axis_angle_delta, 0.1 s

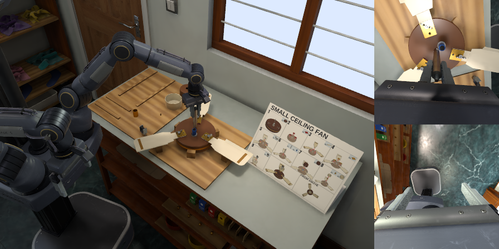R 395 -207 400, 0 0 -100, 0 -100 0, 110. L 537 417 189, 0 0 -100, -67 -75 0, 18. Base. Camera 948 -627 1201, -29 66 -69, 92 39 -1

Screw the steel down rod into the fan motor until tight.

right position: 0.0 0.0 0.0; rotation: 0.19 -0.98 0.06 0.1
left position: 0.0 0.0 0.0; rotation: -0.01 -0.02 -1.00 28.9; gripper: 0.0
base: 0.0 0.0 0.0
